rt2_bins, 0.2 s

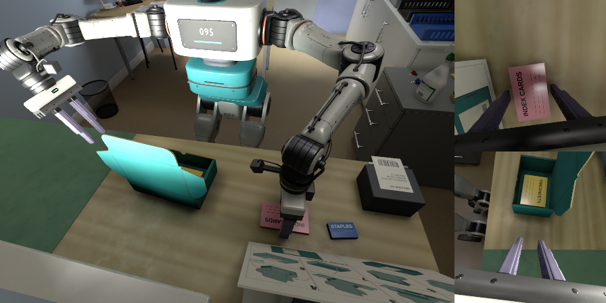R 525 -241 890, 2 43 -90, 100 -4 0, 34. L 561 351 753, 0 0 -100, -99 -12 0, 93. Base. Camera 859 323 1335, -62 -25 -74, -31 95 -6

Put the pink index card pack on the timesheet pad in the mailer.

0 128 128 128 128 128 128 187 127 128 128 128 128 128 111 128 128 128
